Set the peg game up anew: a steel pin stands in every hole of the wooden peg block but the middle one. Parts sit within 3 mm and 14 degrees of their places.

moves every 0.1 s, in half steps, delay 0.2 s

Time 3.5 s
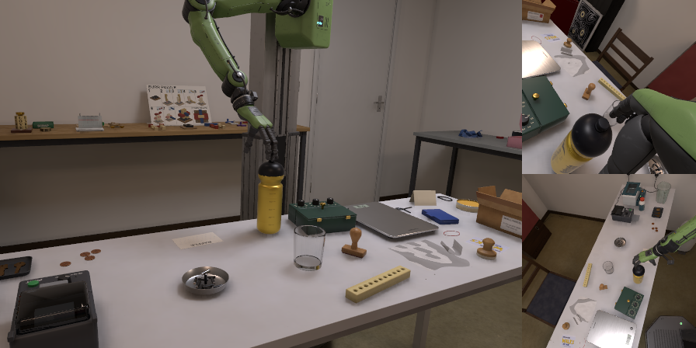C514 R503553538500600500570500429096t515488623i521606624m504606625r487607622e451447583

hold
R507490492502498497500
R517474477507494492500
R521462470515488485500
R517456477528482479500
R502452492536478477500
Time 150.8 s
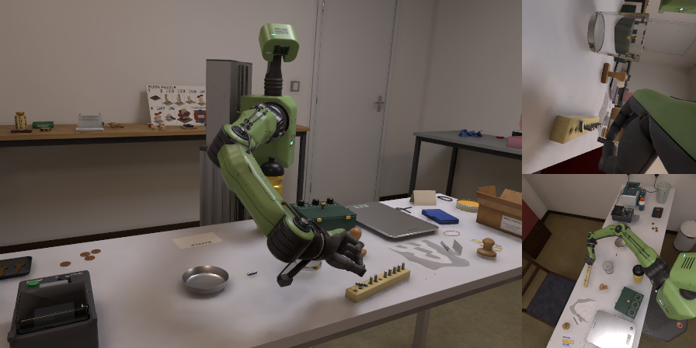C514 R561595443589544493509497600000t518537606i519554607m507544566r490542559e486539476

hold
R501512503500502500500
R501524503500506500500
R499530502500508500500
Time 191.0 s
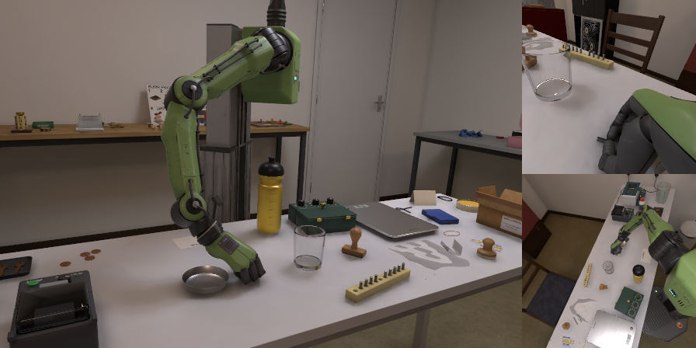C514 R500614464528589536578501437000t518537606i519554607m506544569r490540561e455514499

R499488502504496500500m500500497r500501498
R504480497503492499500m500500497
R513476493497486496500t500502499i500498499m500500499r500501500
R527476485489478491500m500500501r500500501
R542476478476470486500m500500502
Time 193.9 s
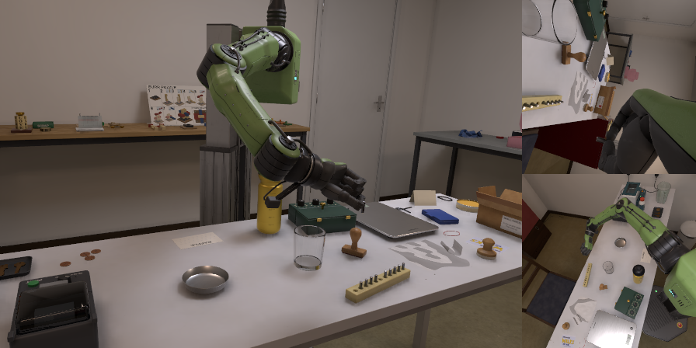C514 R558559440585546474530499595000t518537606i519554608m506544566r490542559e479495479

hold
R500502500
R500512500e500512500
R500526500e500526500
R500538500e500538500
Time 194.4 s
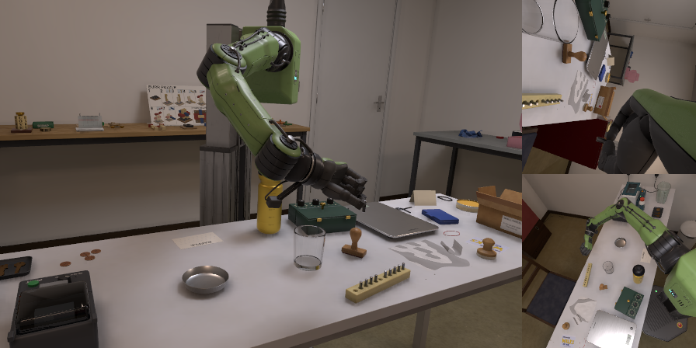C514 R558559440585545474530499595000t518537606i519554608m506544567r490542560e479495479

R501548498e499544502
R500554500e497548501
R500552500e499546502
R501548498e500544500
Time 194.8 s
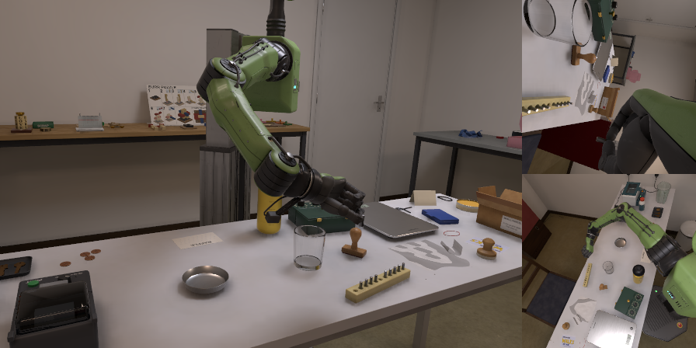C514 R558569441585545473530499595000t518537606i519554608m506544567r490542560e479503479

R501544498e500544500
R501546498e500544500
R503548499e500544500
R503548499e500544500
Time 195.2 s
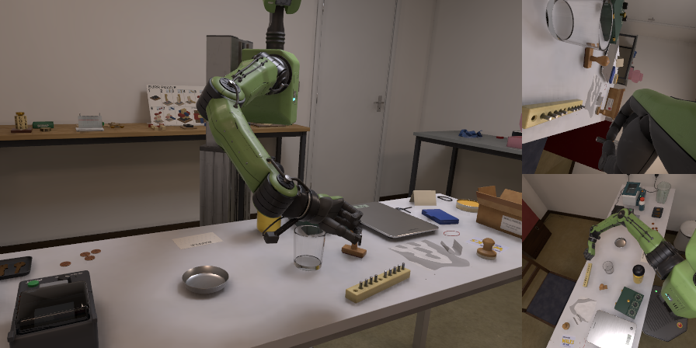C514 R557579441585545473530499595000t518537606i519554608m506544567r490542560e479513479

R501544498e500544500
R501546498e500544500
R501546498e500544500
R501540498e501542498
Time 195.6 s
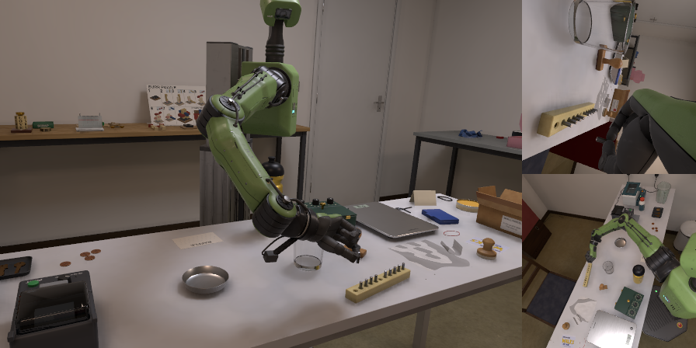C514 R558589441585545473531499595000t518537606i519554608m506544567r490542560e479523479

R501528498e504534497
R502514501e503520499
Re500506500
R499500502
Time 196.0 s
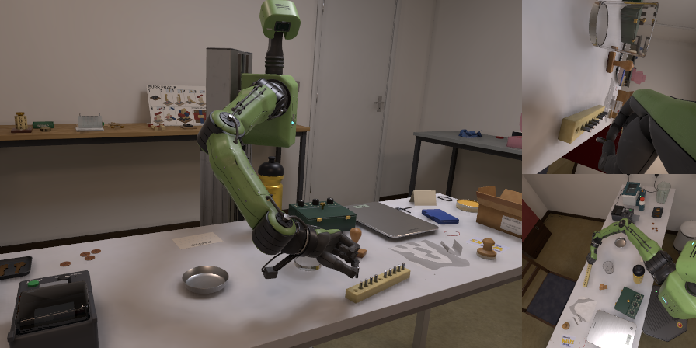C514 R558596440585545474530499595000t518537606i519554608m506544567r490542560e479532479

hold
hold
R500502500
R501512503500504500500
R503522504498506499500
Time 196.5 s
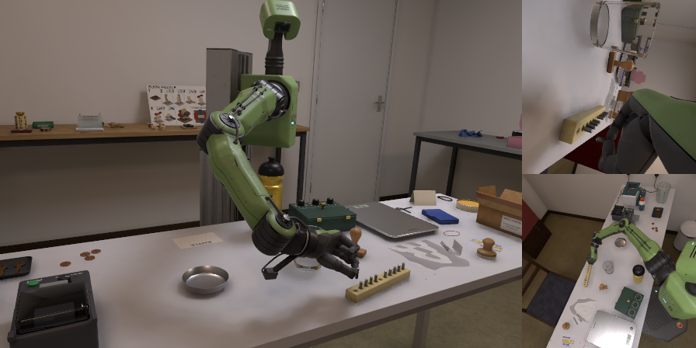C514 R558597440585545474530499595000t518537606i519554608m506544567r490542560e479532479

R501526503498508499500
R500524500498510499500
R500518500497508501500
R501516503497506501500
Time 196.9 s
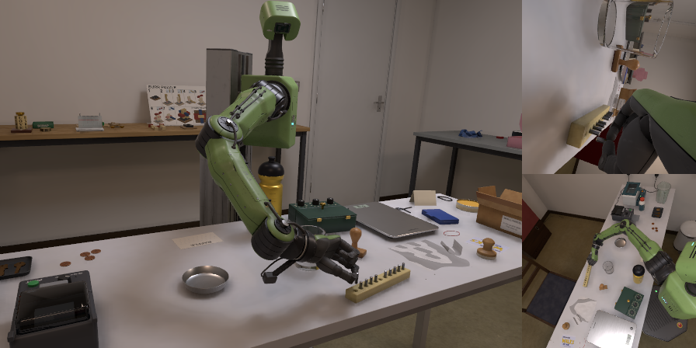C514 R558600441584545470534500594000t518537606i519554608m506544567r490542560e478535480

R501512503500506500500
R499510502500504500500
R500506500500504500500
R500506500
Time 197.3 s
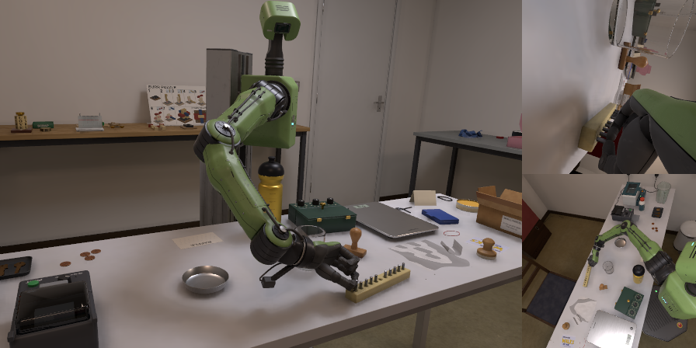C514 R558604441583544465538501592000t518537606i519554608m506544567r490542560e477538481

hold
hold
hold
Rt500501499i500499499
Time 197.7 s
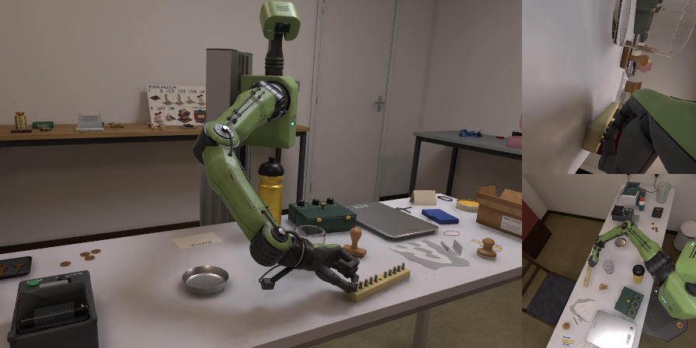C514 R558605441582544464540501592000t518537606i519554608m506544567r490542560e476539481

Rt499500500i500499500
Rt500498500i500502500
Rt500497500i500503500
Rt500495500i499505500
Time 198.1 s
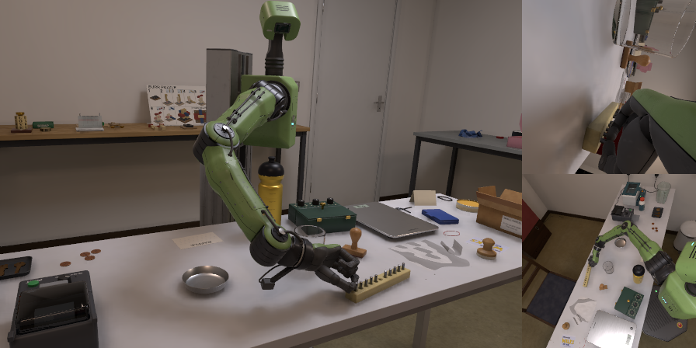C514 R558605441582544464540501592000t518537606i519554608m506544567r490542560e476539481

Rt500498500i499505500m500500502r500499503
Rt500499500m500500505r500499505
Rm500500505r500499505
R499494502500498500500m500499503
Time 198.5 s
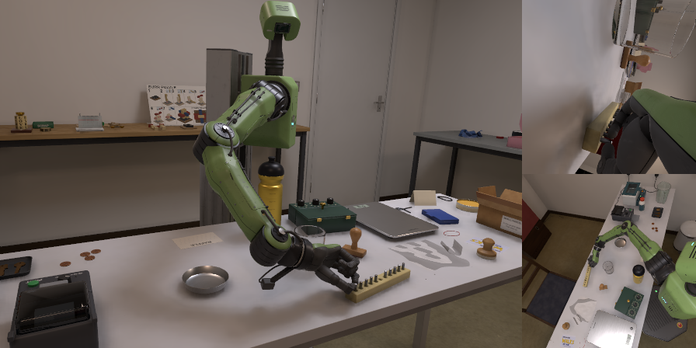C514 R558605441582544464540501592003t518533606i518559608m506544568r490541560e476539481

R496482503503492499500m500500502r500500502
R494470499505488498500
R496458495505488498500
R494446485505488498500m500500501
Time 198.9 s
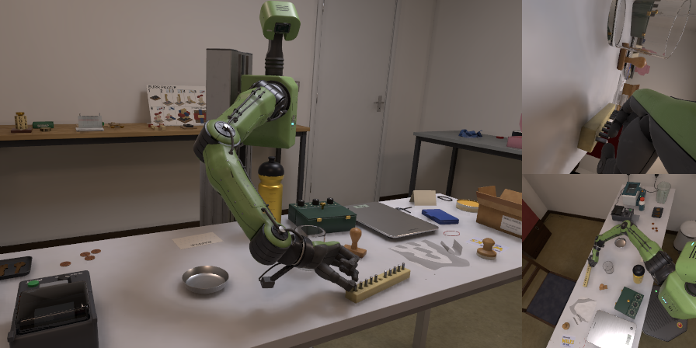C514 R557603441584544468537499593004t518533606i518561608m506543573r490540566e477538481

R489436475506490497500
R486438472505492498500
R488448477503494499500
R493466487
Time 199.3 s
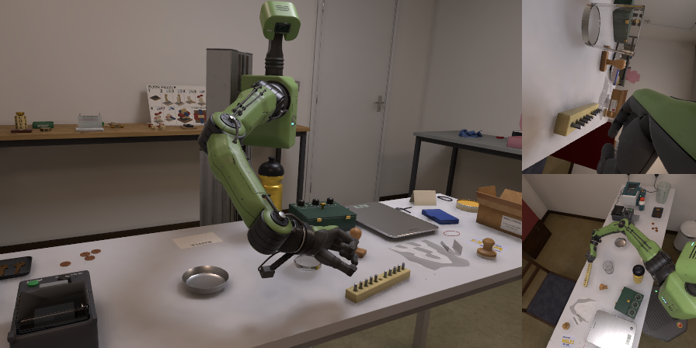C514 R555591437587544477529494596004t518533606i518561608m506543574r490540566e480533479

R498486495501500498500
hold
R500502500
hold
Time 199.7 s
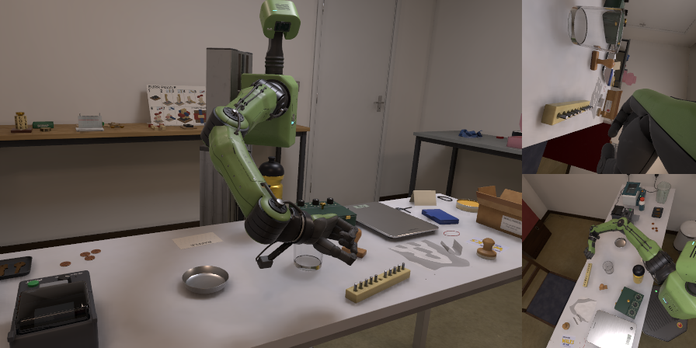C514 R554585435587544479527493596004t518533606i518561608m506543574r490540566e482529478

hold
hold
hold
hold
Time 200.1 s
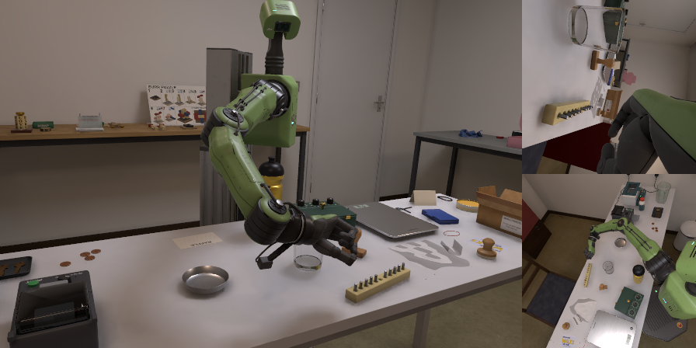C514 R554585435587544479527493596004t518533606i518561608m506543574r490540566e482530478

hold
hold
hold
hold
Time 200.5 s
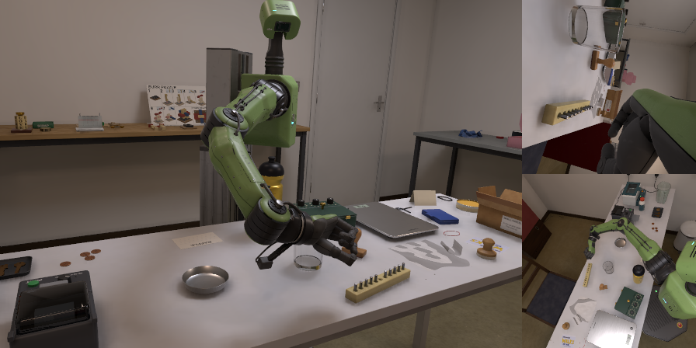C514 R554585435587544479527493596004t518533606i518561608m506543574r490540566e482530478

done
